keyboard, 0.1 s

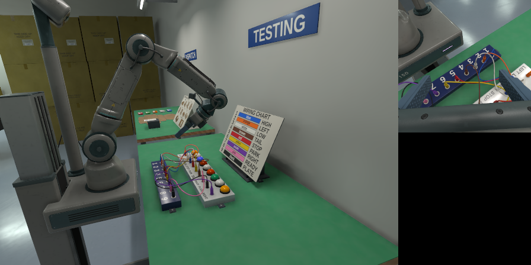R -90 264 942, -73 65 20, 27 0 96, 110. Base. Camera 514, -2 28 96, 100 6 0

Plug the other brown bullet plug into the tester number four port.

esc
